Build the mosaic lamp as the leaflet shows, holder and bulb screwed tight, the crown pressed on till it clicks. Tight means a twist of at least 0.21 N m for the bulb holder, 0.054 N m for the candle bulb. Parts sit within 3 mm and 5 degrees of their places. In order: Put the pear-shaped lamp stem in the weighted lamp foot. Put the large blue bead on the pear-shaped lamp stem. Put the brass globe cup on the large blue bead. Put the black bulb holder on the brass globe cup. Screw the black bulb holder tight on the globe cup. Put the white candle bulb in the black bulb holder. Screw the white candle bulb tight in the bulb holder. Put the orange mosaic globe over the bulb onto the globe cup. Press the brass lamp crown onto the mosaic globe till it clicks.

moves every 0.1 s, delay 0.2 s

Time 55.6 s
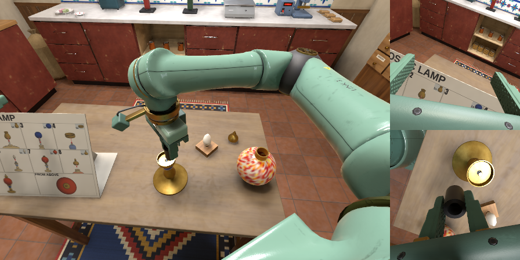C547 R485592317500600500441500581027e556545335 L369564333472525593596500529110e372555211

R498516519500505500500
R498525523500507500500
R498532522501509500500
R498531519501509500500
R498526515501507500500
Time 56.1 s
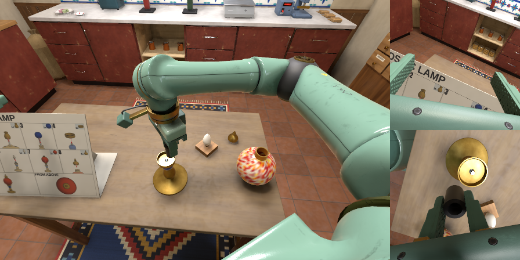C547 R484599324500600499447501585027e556550334 L369564333471525593596500529110e372555211

R499514508
R500504502
hold
hold
R492501498500499500500
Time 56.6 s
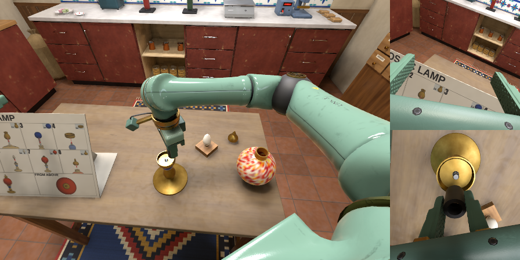C547 R484610330500600500455500589027e556557332 L369564333471525593596500529110e372555211

R485502497500497500500
R487503498500496500500
R492505499500496500500
R497506499500496501500
R500507499500496501500
